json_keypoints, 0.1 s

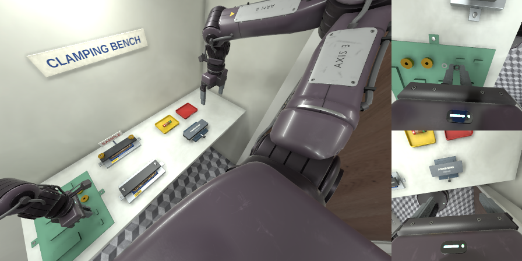R 440 -455 278, 0 0 -100, 0 -100 0, 110. L 461 225 37, 0 0 -100, -100 -7 0, 15. Base. Camera 113 -52 660, 46 -42 -78, -67 -74 0
{"right": {"points": [440.7, -454.8, 398.1, 440.4, -389.6, 278.1, 440.4, -519.6, 278.0]}, "left": {"points": [461.2, 225.3, 157.0, 444.1, 223.9, 37.0, 478.8, 226.3, 37.0]}, "base": [0.0, 0.0, 0.000]}

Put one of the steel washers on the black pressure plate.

{"right": {"points": [440.2, -454.7, 398.2, 440.1, -389.6, 278.2, 440.0, -519.6, 278.1]}, "left": {"points": [457.4, 199.5, 190.5, 447.2, 199.0, 70.5, 467.2, 200.3, 70.5]}, "base": [0.0, 0.2, 0.000]}
